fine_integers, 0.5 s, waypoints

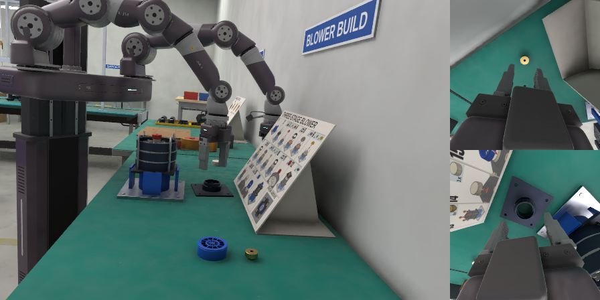R 454 129 86, 0 -1 -100, -18 -98 1, 78. L 520 406 88, 0 0 -100, -7 -100 0, 43. Base. Camera 989 -755 326, -48 86 -18, 86 50 9
45395,12938,8599,31179,-2871,85,7792,52044,40618,8762,-31380,1034,-16,4333,0,0,0

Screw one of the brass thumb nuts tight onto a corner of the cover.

45682,12930,2009,31238,-2880,49,7792,52081,40632,8739,-31380,1033,-12,4333,2,4,-3
